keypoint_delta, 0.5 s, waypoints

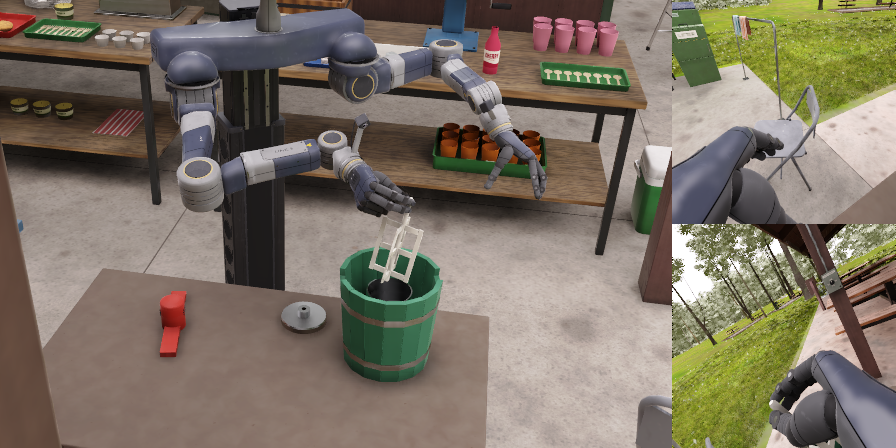R 170 846 1496, 89 32 -34, -29 -18 -94, 4, tips 16 36 124, 24 55 126, 6 56 125, -10 43 56, -22 42 51. L 443 934 1734, -18 84 -52, -93 3 37, 96, tips 15 12 123, 21 -106 124, 4 -106 125, -13 -107 122, -28 -104 102. Base. Camera 1236, 1 51 86, 100 -3 0

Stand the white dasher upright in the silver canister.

R494529500498504497501506505t502517494i498489496m499494497r500499500l500500500 L500500500 B500500500
